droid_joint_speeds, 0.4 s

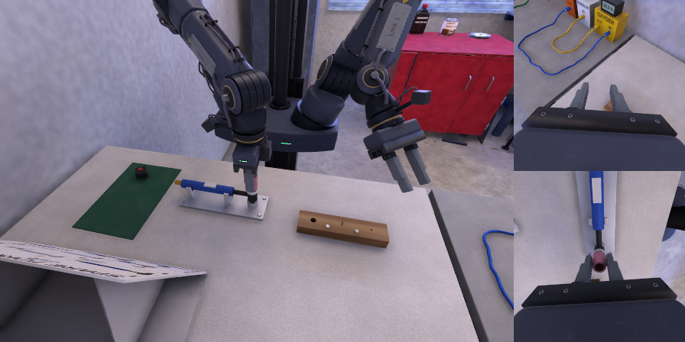R joints -20 51 16 76 -31 70 -46, 506 24 94, -1 0 -100, -100 -5 1, 26. L joints 8 14 6 122 -105 44 -65, 494 363 150, 61 50 -62, 64 -77 0, 40. Torso joints 502. Base. Camera 944 154 519, -73 -19 -65, -24 97 -2

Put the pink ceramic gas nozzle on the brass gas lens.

[-0.26, -0.03, -0.44, -0.01, 0.34, -0.09, 1.81, 1.00, 0.00, 0.00, 0.00, 0.00, 0.00, 0.00, 0.00, 0.64, 0.000, 0.000, 0.000, 0.000]
